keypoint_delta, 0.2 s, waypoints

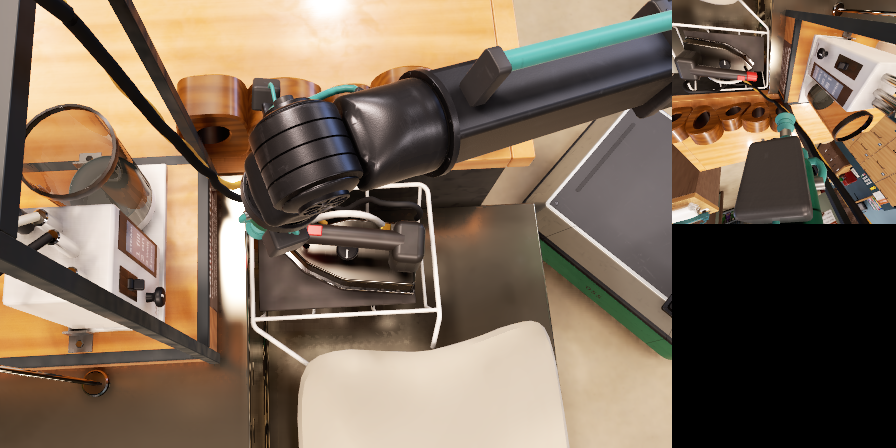R -79 634 181, -29 96 1, -88 -26 -39, 40. Camera 951, -1 96 28, 100 1 0

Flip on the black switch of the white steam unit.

R501513495487499487484490504
